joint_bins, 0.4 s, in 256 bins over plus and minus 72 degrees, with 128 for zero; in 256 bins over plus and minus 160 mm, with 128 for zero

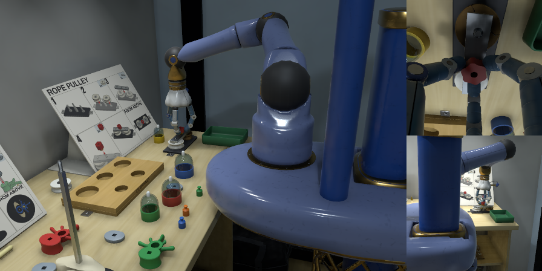R joints -98 -72 -107 97 -73 72 -146, 453 -297 62, 0 -1 -100, -92 40 0, 25, tips 0 -21 145, 18 10 146, -18 10 146. Torso joints 588. Base. Camera -30 780 494, 32 -87 -36, -94 -33 -3

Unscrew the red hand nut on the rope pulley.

128 127 129 128 127 129 115 43 128 122 130 137 133 131 118 133 132 128 128 128 128
